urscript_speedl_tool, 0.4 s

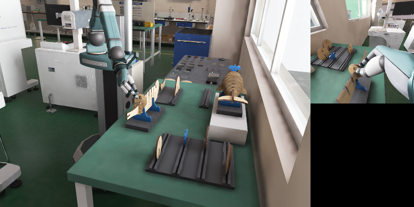R -69 393 990, 64 73 -23, -33 -1 -94, 0, tips 15 38 124, 16 54 126, 7 44 64. Base. Camera 541, 1 40 92, 100 -3 0

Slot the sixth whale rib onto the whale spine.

speedl(in_tool([-0.018, -0.003, 0.020, 0.00, 0.01, 0.00]), a=5)
rq_move(255)
set_thumb([0.000, 0.000, 0.000])
set_index([0.000, 0.000, 0.000])
set_middle([0.000, 0.000, 0.000])
set_base([0.000, 0.000, 0.000])
